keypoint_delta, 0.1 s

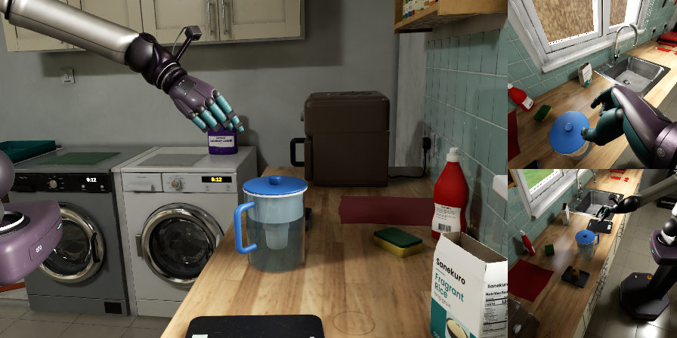R -47 125 869, 59 77 26, 40 0 -92, 28, tips 15 17 124, 15 76 126, 6 44 74, -10 40 66, -21 39 60. Base. Camera 438, -1 24 97, 100 4 0

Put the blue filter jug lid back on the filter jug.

R499498499499499505502499497t500499500i500500500m500500500r500500500l500500500
